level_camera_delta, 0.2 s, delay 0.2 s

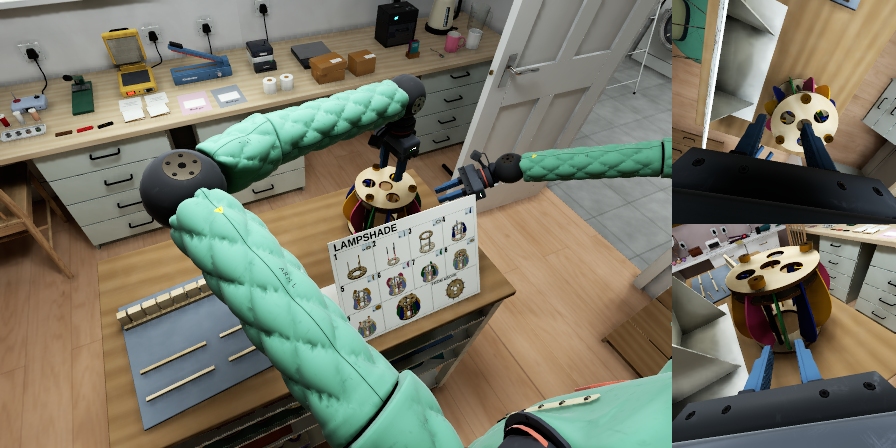R 350 839 846, -87 50 -5, -6 0 100, 30. L 160 653 742, 0 100 0, -54 0 84, 49. Base. Camera 970, 2 76 65, 100 -3 0

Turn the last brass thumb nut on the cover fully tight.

R544452503500500500517 L500500500500500500500 B500500500
